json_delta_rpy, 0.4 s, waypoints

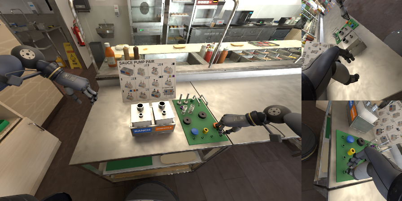R 423 -375 49, 0 0 -100, 34 94 0, 4, tips 16 37 124, 23 56 125, 6 57 126, -10 40 63, -21 39 57. L 441 322 232, -1 0 -100, -10 100 0, 44, tips 15 -17 124, 23 -76 126, 6 -77 125, -10 -40 66, -21 -39 59. Base. Camera 131 4 562, 71 4 -71, 5 -100 0

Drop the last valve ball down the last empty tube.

{"right": {"position": {"x": 9.7, "y": 80.4, "z": 43.2}, "rotation": {"roll": -0.2, "pitch": 0.3, "yaw": 0.5}, "grip": 0.00, "thumb": {"thumb_x": 0.1, "thumb_y": 5.7, "thumb_z": -1.6}, "index": {"index_x": 0.0, "index_y": -3.4, "index_z": -0.9}, "middle": {"middle_x": -0.1, "middle_y": -4.1, "middle_z": -1.8}, "ring": {"ring_x": 0.0, "ring_y": 1.0, "ring_z": -3.1}, "little": {"little_x": 0.0, "little_y": 1.0, "little_z": -2.9}}, "left": {"position": {"x": 0.3, "y": -0.2, "z": -0.1}, "thumb": {"thumb_x": 0.0, "thumb_y": 0.6, "thumb_z": 0.0}, "index": {"index_x": 0.0, "index_y": -0.1, "index_z": 0.0}, "middle": {"middle_x": 0.0, "middle_y": -0.8, "middle_z": 0.0}, "ring": {"ring_x": -0.1, "ring_y": -0.2, "ring_z": -0.4}, "little": {"little_x": -0.3, "little_y": -0.7, "little_z": -0.7}}}
